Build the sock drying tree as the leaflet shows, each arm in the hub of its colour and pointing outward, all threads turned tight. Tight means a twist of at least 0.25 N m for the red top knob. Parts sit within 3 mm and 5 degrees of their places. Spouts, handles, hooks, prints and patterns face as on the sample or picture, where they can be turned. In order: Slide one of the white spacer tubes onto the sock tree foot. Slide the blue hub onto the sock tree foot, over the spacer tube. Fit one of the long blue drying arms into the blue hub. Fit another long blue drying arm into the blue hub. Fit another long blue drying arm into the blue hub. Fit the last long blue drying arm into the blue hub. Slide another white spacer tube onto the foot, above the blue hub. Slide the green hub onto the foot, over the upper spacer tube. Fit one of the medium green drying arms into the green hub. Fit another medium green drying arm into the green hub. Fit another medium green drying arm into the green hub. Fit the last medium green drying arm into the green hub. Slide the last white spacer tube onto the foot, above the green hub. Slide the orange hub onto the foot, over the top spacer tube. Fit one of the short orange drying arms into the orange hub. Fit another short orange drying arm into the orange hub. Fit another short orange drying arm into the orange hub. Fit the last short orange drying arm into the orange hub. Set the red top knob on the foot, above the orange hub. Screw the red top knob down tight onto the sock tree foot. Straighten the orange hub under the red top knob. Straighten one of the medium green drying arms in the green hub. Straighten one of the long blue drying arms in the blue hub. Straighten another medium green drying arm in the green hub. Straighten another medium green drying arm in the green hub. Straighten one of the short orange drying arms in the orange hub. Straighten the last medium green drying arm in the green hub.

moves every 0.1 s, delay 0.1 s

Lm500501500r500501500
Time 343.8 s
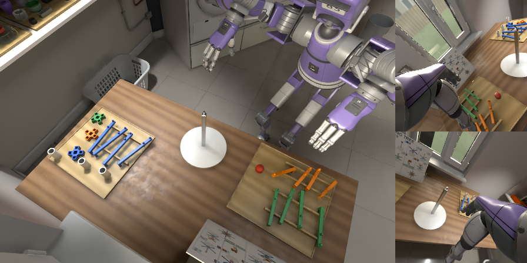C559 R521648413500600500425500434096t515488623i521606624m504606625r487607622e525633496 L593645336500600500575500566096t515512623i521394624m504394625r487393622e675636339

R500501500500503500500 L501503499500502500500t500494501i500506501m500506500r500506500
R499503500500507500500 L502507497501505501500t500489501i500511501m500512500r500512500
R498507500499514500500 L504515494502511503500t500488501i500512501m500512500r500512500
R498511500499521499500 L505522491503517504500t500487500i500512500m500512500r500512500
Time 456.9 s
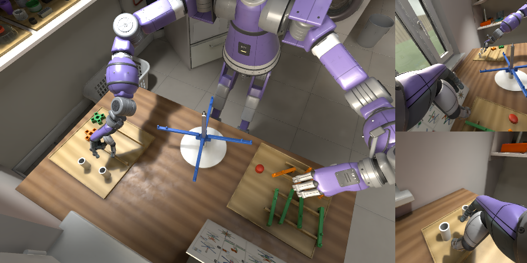C559 R406707345502584446400500497029t515516624i515576625m506544574r490540567e435635440 L574651301483596521595511528045t515483624i521423625m504423625r488422622e627635359

R497502486
R496505476
R494509470
R495515475
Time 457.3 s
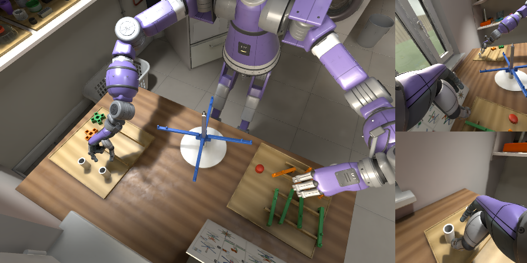C559 R405708338502584446400500497029t515516624i515577625m506543574r490540567e440638431 L574651301483596521595511528045t515483624i521423625m504423625r488422622e627635359

R497520485
R499519495
R500513498
R499506500
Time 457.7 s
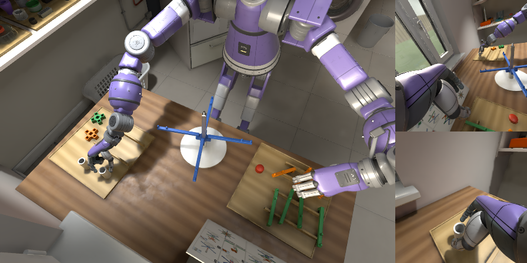C559 R404715333502584446400500497029t515516624i515577625m506543574r490540567e446643425 L574652301483596521595511528045t515483624i521423625m504423625r488422622e627635359

hold
hold
R500500500t500502500i500498500
Rt500506500i500495500
Ri500495500
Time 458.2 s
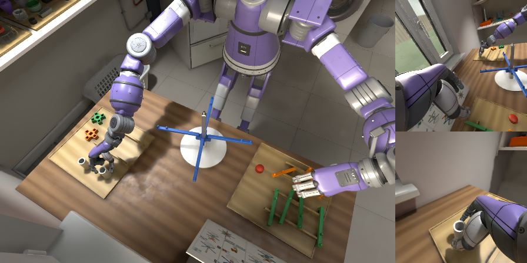C559 R404716333502584446400500497027t515517624i515576625m506543574r490540567e447644425 L574651301483596521595511528045t515483624i521423625m504423625r488422622e627635359

Rt500505500i500495500
Rt500504500i500495500
Rt500504500i500495500
Rt500504500i500494500
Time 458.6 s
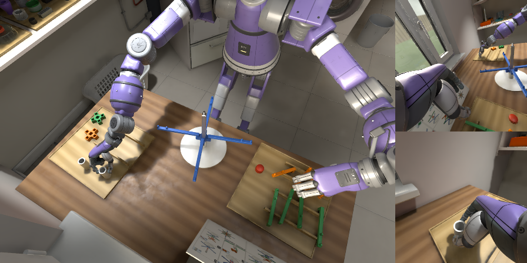C559 R404716332502584446400500497018t516523624i515570626m506543574r490540567e447644425 L574651301483596521595511528045t515483624i521423625m504423625r488422622e627635359

Rt500504500i500494500
Rt500504500i500497500
Rt500504499i501495499r500500499
Rt500510497i501490497m500500497r500500497
Rt501514496i502485495
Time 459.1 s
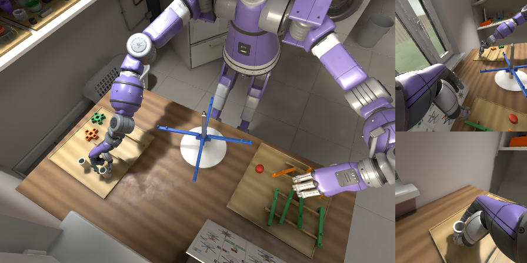C559 R404716332502584446400500497014t516526625i515566626m506543574r490540566e447644425 L574651301483596521595511528045t515483624i521423625m504423625r488422622e627635359

Rt501514496m500500497r500500497
Rt501515496i502486496m500500497r500500497
Rm500500497r500500497
Rm500500497r500500497
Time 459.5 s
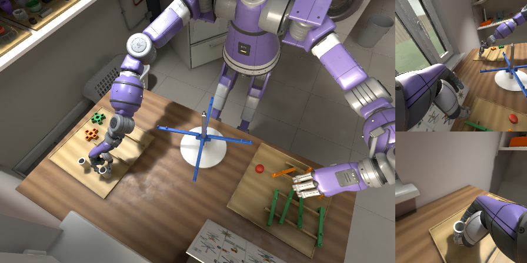C559 R404716333502584446400500497012t515526624i516565625m506543571r490540563e447644425 L574651301483596521595511528045t515483624i521423625m504423625r488422622e627635359

hold
Rm500500497r500501497
R500497500
R500492500
R503484501500499500500m500500497r500501498e490486507
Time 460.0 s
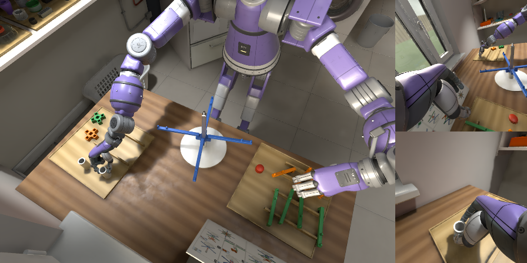C559 R404716333502584446400500497012t515527624i515565625m506543566r490541558e447644425 L574651301483596521595511528045t515483624i521423625m504423625r488422622e627635359

R508477502500497500500e485480512
R516470506500493500500
R527467508500488500500m500501499r500501499
R538464511500484500500
